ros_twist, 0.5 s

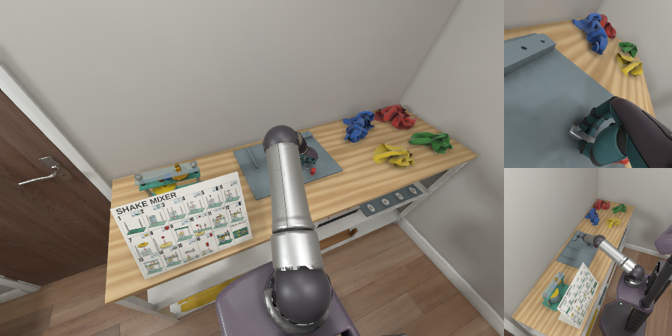R 600 -417 25, 0 0 -100, 0 -100 0, 9, tips 15 35 124, 23 58 125, 7 59 125, -9 40 63, -21 40 57. Base. Camera 16 123 832, 61 -24 -75, -37 -93 0

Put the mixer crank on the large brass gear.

twist: {linear: {x: 0.000, y: 0.000, z: 0.057}, angular: {x: 0.00, y: 0.00, z: 0.00}}
gripper: {position: 0.000}
thumb: {thumb_x: 0.000, thumb_y: 0.000, thumb_z: 0.000}
index: {index_x: 0.000, index_y: 0.000, index_z: 0.000}
middle: {middle_x: 0.000, middle_y: 0.000, middle_z: 0.000}
ring: {ring_x: -0.001, ring_y: 0.001, ring_z: -0.009}
little: {little_x: 0.000, little_y: 0.002, little_z: -0.007}
cmd_vel: {linear: {x: 0.000, y: 0.000}, angular: {z: 0.000}}
